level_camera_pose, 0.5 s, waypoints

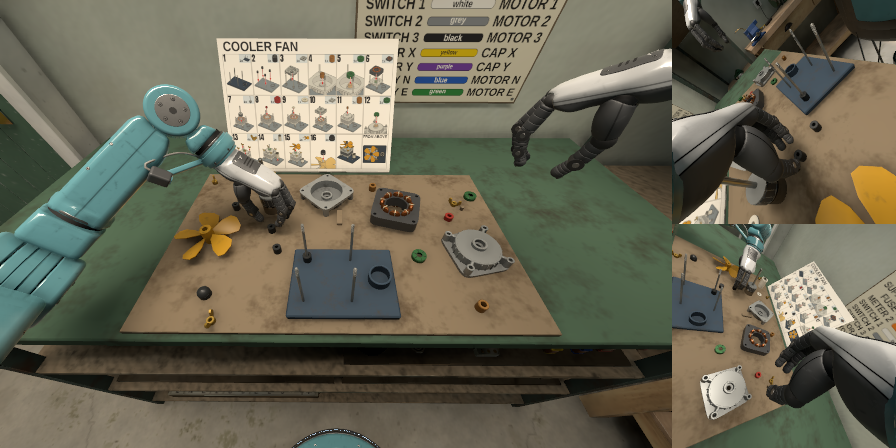R 288 197 295, 0 100 0, -70 0 71, 30, tips 15 24 124, 23 69 125, 6 69 125. L -132 352 335, 2 100 0, -100 2 9, 24, tips 15 -27 124, 24 -67 125, 6 -66 125. Base. Head 0 48. Camera 399, 0 74 67, 100 0 0
R572549324500600500430500571030t500500500i500500500m500500500 L467588334502600500400502509024t500500500i500500500m500500500 B500500500 E500500

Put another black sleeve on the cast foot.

L467593333502600499400502509024 B500499500
